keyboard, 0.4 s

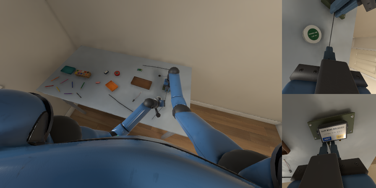R 243 754 480, 0 100 -9, 96 -3 -29, 15. L 193 747 344, 62 71 33, 78 -57 -24, 0. Base. Camera 1590, 0 86 51, 100 0 0

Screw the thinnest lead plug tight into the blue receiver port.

R> a3 r1 w1 k5 l16 x15
